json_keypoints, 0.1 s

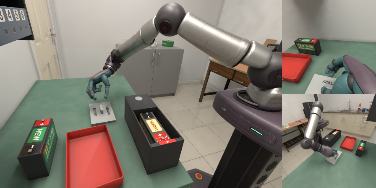R 555 -328 90, 0 67 -74, 100 0 0, 31, tips 15 24 124, 24 70 125, 6 70 125, -10 40 66, -21 39 60. Base. Camera 591 269 410, -32 -83 -46, -94 33 6
{"arm": {"points": [554.7, -408.0, 179.5, 529.1, -327.7, 90.4, 580.4, -327.8, 90.3], "thumb": [14.8, 23.7, 124.2], "index": [23.7, 70.0, 125.1], "middle": [6.4, 70.0, 125.2], "ring": [-9.8, 40.3, 65.9], "little": [-21.1, 38.8, 59.6]}, "base": [0.0, 0.0, 0.000]}

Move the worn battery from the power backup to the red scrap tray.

{"arm": {"points": [554.8, -407.9, 179.6, 527.9, -327.7, 90.3, 581.6, -327.8, 90.2], "thumb": [14.8, 19.7, 125.2], "index": [22.7, 75.0, 127.1], "middle": [6.4, 66.0, 123.2], "ring": [-9.8, 40.3, 65.8], "little": [-20.8, 38.8, 59.7]}, "base": [-0.2, -0.1, 0.000]}
